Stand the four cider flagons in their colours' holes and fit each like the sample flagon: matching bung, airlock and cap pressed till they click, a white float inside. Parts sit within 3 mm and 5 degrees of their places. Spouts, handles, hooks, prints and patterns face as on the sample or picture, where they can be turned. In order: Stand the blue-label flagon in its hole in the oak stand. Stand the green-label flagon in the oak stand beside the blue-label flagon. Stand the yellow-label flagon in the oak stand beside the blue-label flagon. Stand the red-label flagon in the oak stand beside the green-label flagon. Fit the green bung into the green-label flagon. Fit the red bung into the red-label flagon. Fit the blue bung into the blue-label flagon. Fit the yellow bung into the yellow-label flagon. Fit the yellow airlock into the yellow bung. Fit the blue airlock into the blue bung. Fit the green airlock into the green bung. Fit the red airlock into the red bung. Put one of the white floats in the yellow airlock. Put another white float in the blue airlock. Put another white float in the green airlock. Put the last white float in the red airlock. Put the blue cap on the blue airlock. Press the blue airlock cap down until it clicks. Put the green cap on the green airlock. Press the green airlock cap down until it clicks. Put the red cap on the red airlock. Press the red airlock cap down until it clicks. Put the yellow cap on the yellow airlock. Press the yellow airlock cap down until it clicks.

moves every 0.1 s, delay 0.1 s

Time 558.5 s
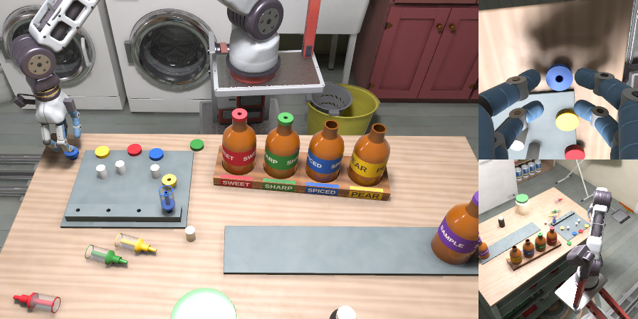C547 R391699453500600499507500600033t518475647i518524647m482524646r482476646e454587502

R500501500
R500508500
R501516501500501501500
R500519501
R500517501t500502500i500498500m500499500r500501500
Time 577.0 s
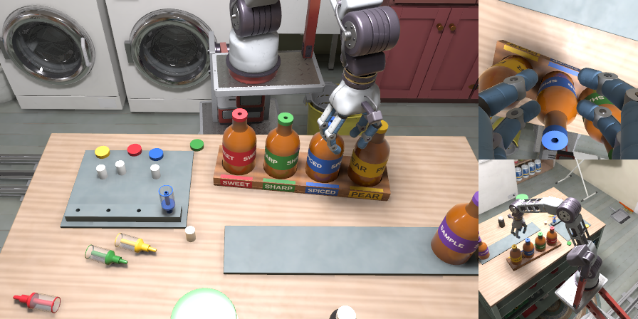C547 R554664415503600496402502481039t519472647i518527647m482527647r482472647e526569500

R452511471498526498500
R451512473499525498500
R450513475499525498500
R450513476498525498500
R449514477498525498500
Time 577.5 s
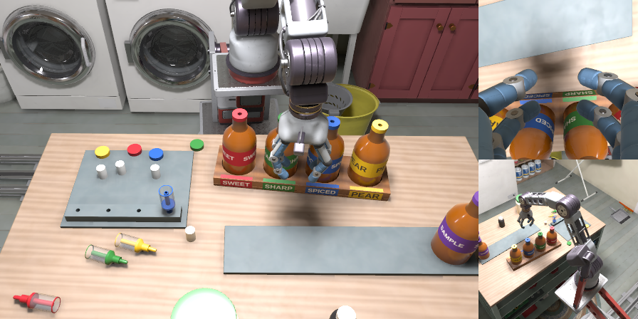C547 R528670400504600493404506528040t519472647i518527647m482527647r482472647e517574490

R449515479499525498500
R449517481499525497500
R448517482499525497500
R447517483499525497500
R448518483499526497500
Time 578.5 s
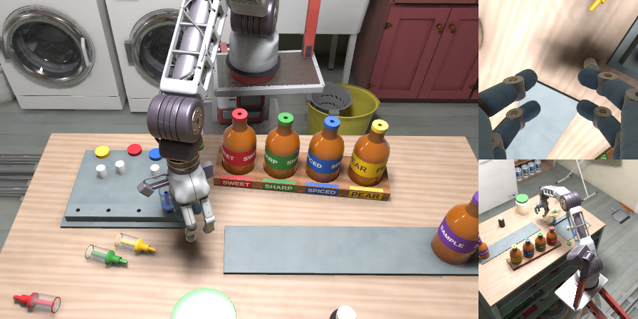C547 R474688380506599485466516593040t519472647i518527647m482527647r482472647e491592472

R450517490498525497500
R454516501498525497500
R458515513499525496500
R463513527499525495500
R468512533499523496500
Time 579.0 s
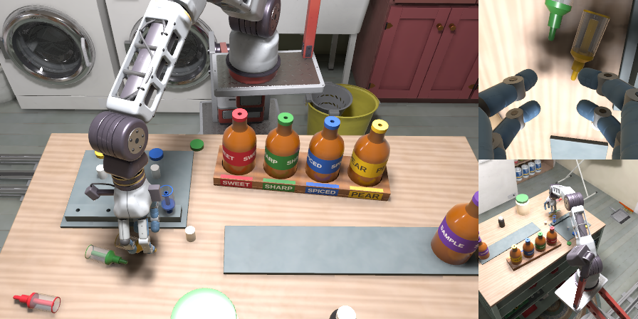C547 R449696379505598481512518598040t519472647i518527647m482527647r482472647e479598471

R481506524500515498500
R493503509
hold
hold
R501510498500500500500
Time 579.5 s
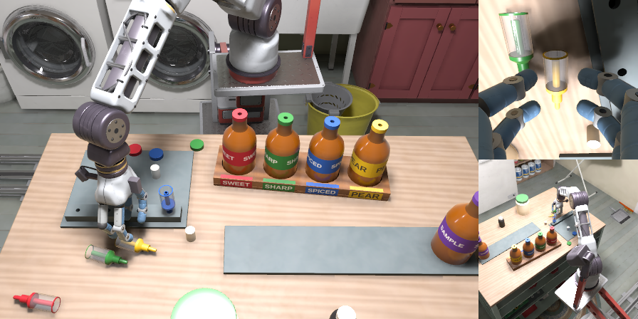C547 R442699387505598480529518594040t519472647i518527647m482527647r482472647e476595475

R502519496
R502524495
R501521496t500502500i500498500m500498500r500502500
R501518496t500506500i500495500m500495500r500506500
R501513497
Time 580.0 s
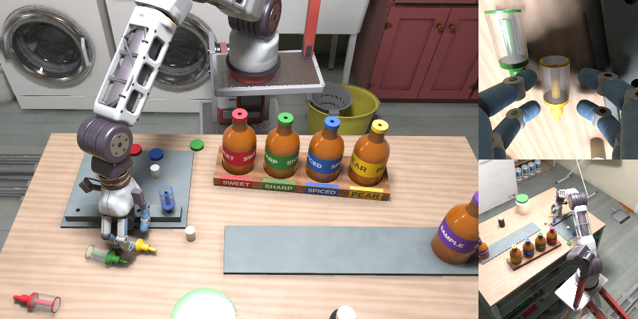C547 R443708385505598480529518594038t519473647i518527647m482527647r482473647e475601471

R501507498t500506500i500495500m500495500r500506500
R500503500t500504500i500495500m500495500r500505500
Rt500510497i500486496m500487496r500514495
Rt500519492i500473489m500474489r500527488
Rt500524488i500466483m500467483r500535482
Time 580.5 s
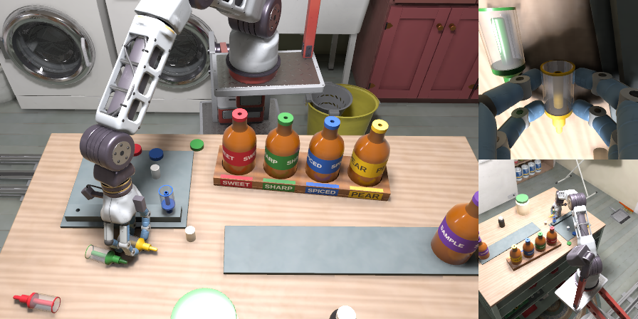C547 R443711385505598480529518594028t519479647i518522647m482522647r482478647e475602470

Rt500524488i500465482m500466482r500535482
Ri500464481m500465482
hold
R501498500
R503488499499498500500
R507476497498495499500
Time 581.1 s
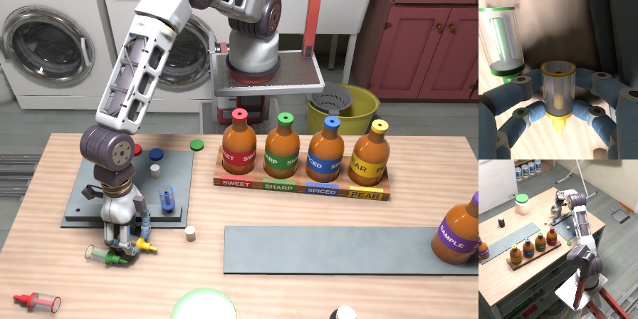C547 R443710385505598480529518594025t519481646i518521646m482521646r482480646e475601470

R516468494496488498500
R525466491494481497500
R533466489493476496500
R537466488492474496500
R540467490490473496500
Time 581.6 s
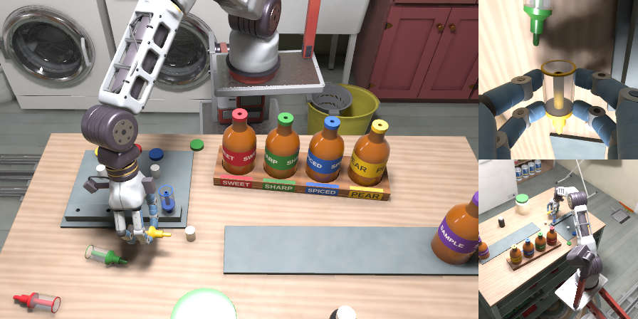C547 R455694381517595474501526597025t519481646i518521646m482521646r482480646e480593475

R541469494489473496500
R542472499488473497500
R543475503487474497500
R545478509486475497500
R546481513485475498500
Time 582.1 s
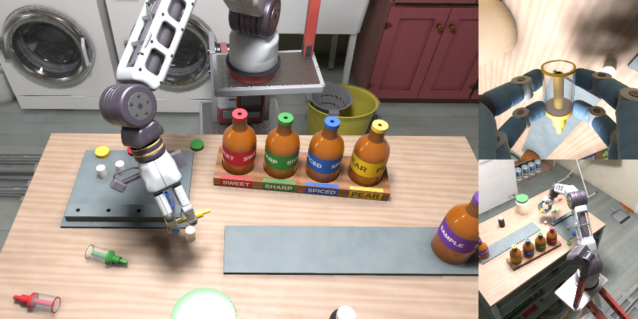C547 R478678380536587467460546579025t519481646i518521646m482521646r482480646e487584481

R547482516483475498500
R547484516483476498500
R548484517483477498500
R549484517482477498500
R547484518481478499500
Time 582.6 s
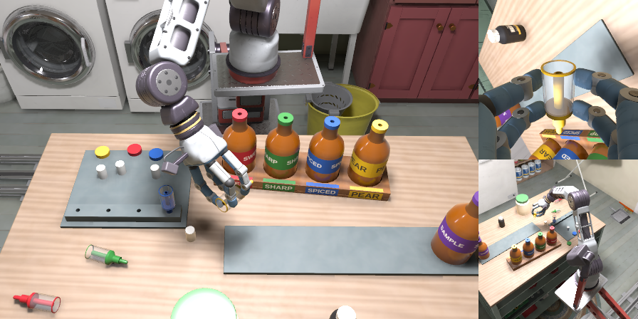C547 R504669388554575462435566538025t519481646i518521646m482521646r482480646e495575491

R547484517480479499500
R548484517479479500500
R548484517479480500500
R548484518478481500500
R548484517477482499500
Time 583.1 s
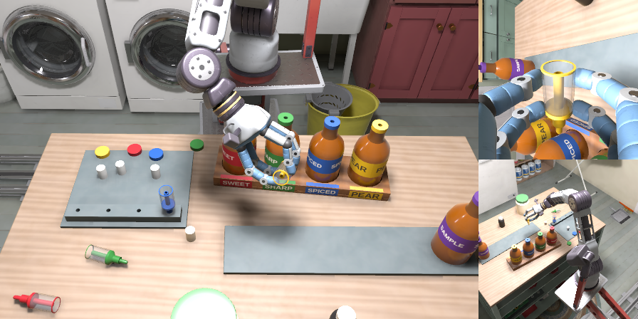C547 R529660398569560459431571487025t519481646i518521646m482521646r482480646e503569499

R548484517476483499500
R548485518476483500500
R546486521475484500500
R544487522475485499500
R541488526474486499500
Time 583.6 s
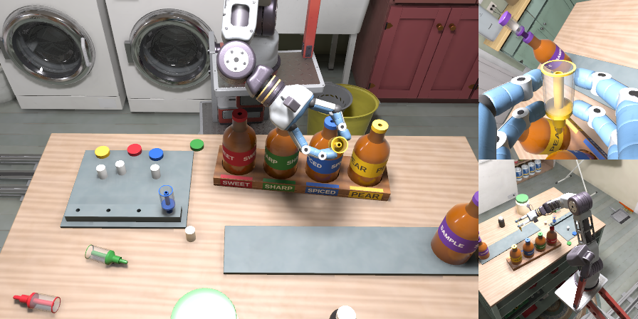C547 R555652408582541459442555439025t519481646i518521646m482521646r482480646e510565505

R540491530473487499500
R537493534473488499500
R534495537473489500500
R532496541472490500500
R528497541474491499500
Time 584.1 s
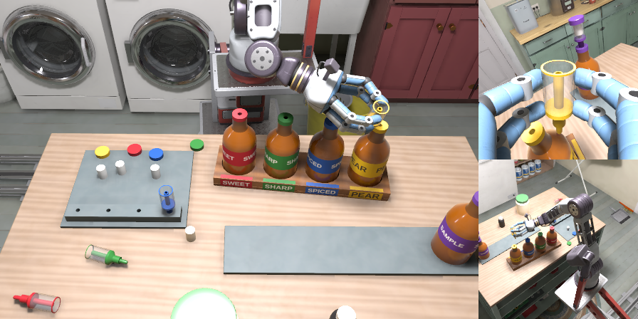C547 R574647426590521463459518411025t519481646i518521646m482521646r482480646e515563511

R517500526483494499500
R506500510
hold
hold
R500508499500500499500
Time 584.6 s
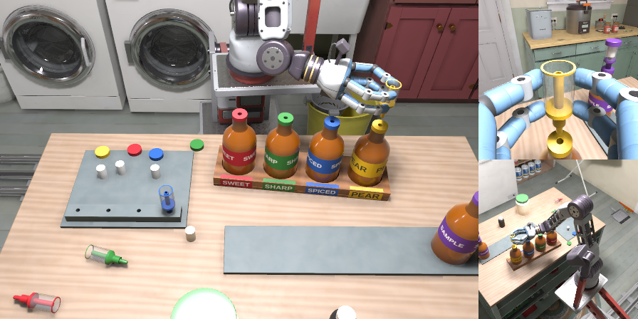C547 R580646435593513465465499406025t519481646i518521646m482521646r482480646e516563512

R500515500499500499500
R501517500499500499500
R500514500
R500515499
R500515500
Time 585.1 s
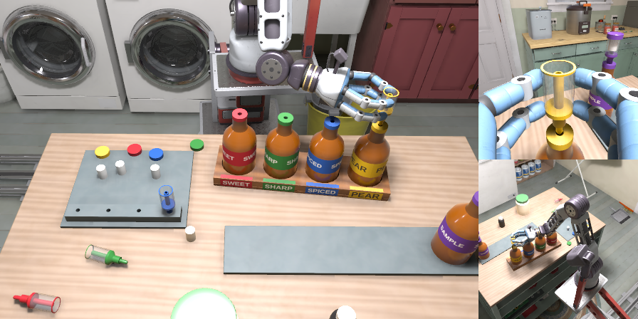C547 R580653435593511465465499406025t519481646i518521646m482521646r482480646e517566504

R500515500
R500513500
R500512500
hold
hold
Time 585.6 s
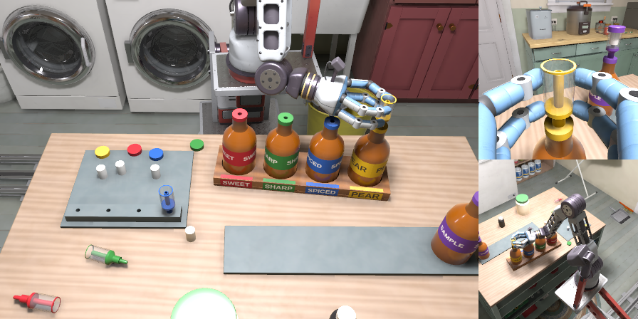C547 R580657435593509465465498406025t519481646i518521646m482520646r482480646e518568500

R500508500t499512495i500481493m500482493r500519493
R500505500t499500500i500499500m500499500r500501500
R501503500t500499500i500501500m500501500r500499500
R501501500
Rt500500499
Rt500499500i500501500m500500499r500499500
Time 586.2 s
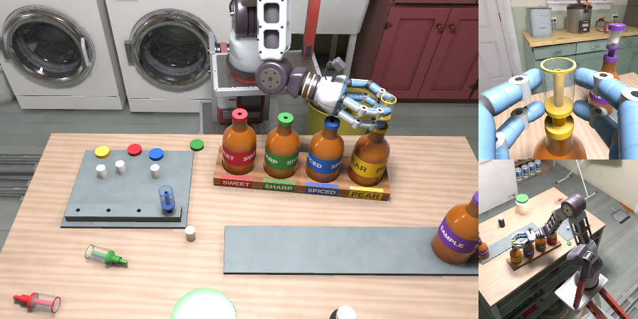C547 R580657435593511465465499406029t519478646i518523647m482523646r482478646e517567501

R500500499t500495500i500504500m500504500r500496500
Rt500493500i500506500m500506500r500494500
Rt499494501i500505500
Rt499497501i500502500
R495497502
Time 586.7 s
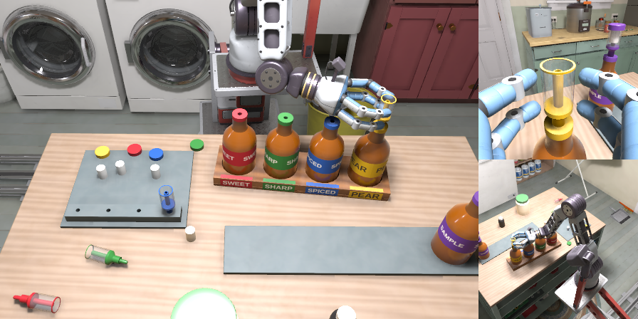C547 R580657435593511465465499406042t519471647i518529647m482528646r482472646e518567501

R485491506
R475488507500500502500
R469489503501500505500
R463493497503499509500
R456496490504499513500
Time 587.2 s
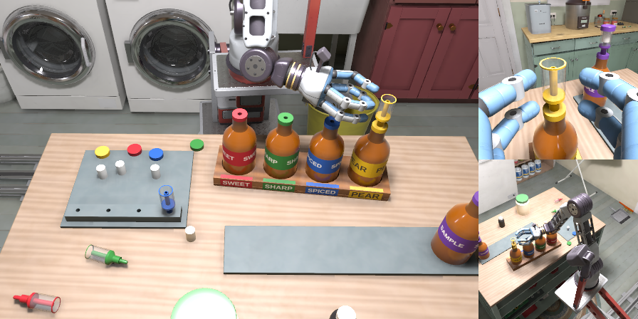C547 R567652436592518466466498406042t518471647i518529647m482529646r482471646e511563510

R451498485505499517500
R450499484506500519500
R450500484506500519500
R450501484506499519500
R450503483506499519500
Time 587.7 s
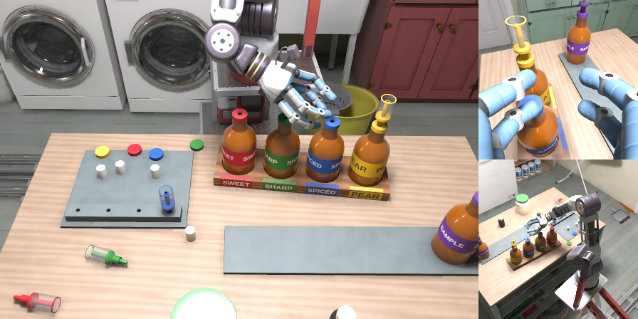C547 R541653428582549470468496405042t518471647i518529647m482529646r482471646e506561516

R451504484506499519500
R453507484506499519500
R453509484506499518500
R453512484506499518500
R454514484506499519500
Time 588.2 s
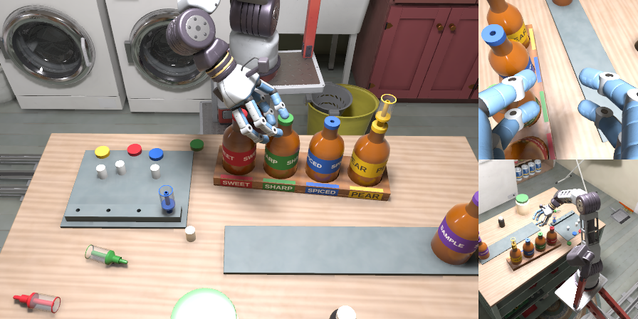C547 R515658419561576478471496404042t518471647i518529647m482529646r482471646e501564511

R455516484506499519500
R455518485506499519500
R455520485506498519500
R456522485506498519500
R457523485506499518500
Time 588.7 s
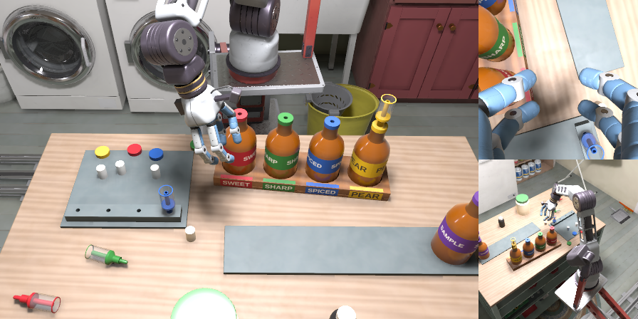C547 R490668411532594488475497403042t518471647i518529647m482529646r482471646e497570499

R457523485506499518500
R457524485506498519500
R457524485507498519500
R467518488505499515500
R484510494
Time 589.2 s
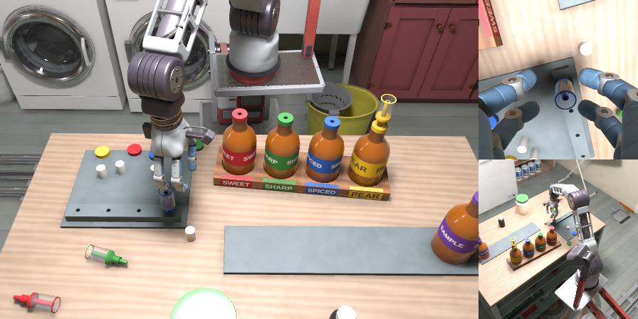C547 R467679404502600499477500403042t518471647i518529647m482529646r482471646e493579486

R497502499
hold
hold
hold
R500510500
R500519501501499501500
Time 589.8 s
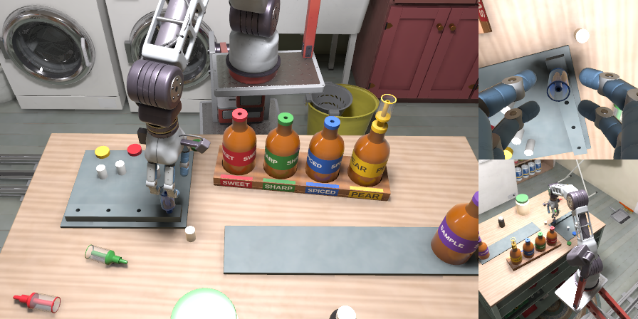C547 R466680403500600499477499403042t518471647i518529647m482529646r482471646e492580485

R500524501
R501521500t500502500i500498500m500499501r500501501
R500518500t500506500i500495500m500496501r500504501
R500513500i500495500m500492500r500508500
R500507500t500506500i500495500m500495500r500505500
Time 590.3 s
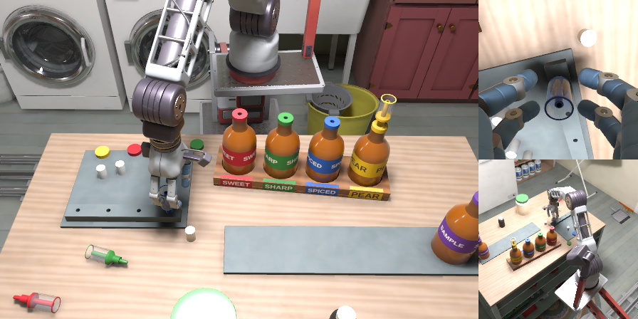C547 R466691403500600500478500402035t518475647i518526647m482527647r482473647e491583481

Rt500505500i500495500m500494500r500506500
Rt500502500i500498500m500498500r500501500
Rt500506498i500491497m500490497r500510497
Rt500512495i500482493m500480492r500520492
Rt500516493i500477490m500474489r500526489
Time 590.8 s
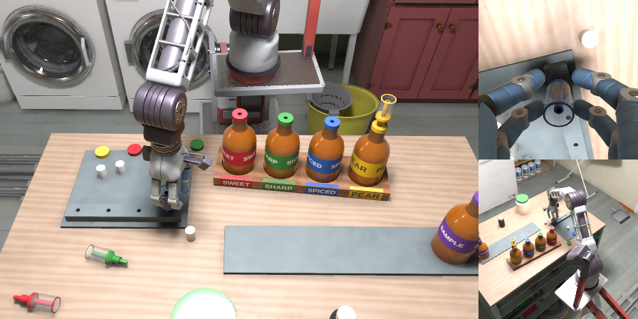C547 R466692403500600500478500402020t518482646i518518645m482522647r482478647e491583481

R500498500t500511495i500484493m500477490r500523490
R500488500t500491504i500512506m500498501r500502501
R501477501
R506471502m500497501r500503501
R514472505i500506502
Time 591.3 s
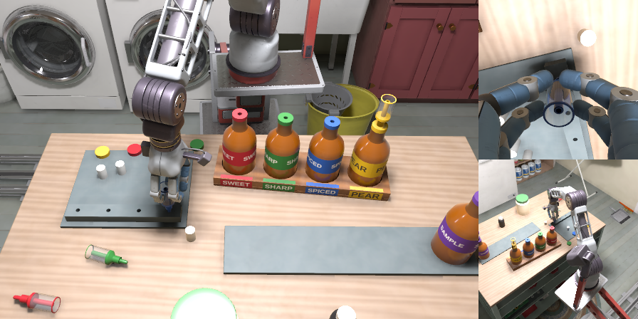C547 R467685404500600500478500402016t518483646i518515646m482522647r482478647e493580484

R527473509i500502500m500495499r500505499
R538475513m500494498r500506498
R545476515m500493498
R547476516r500507498
R548476516m500493498
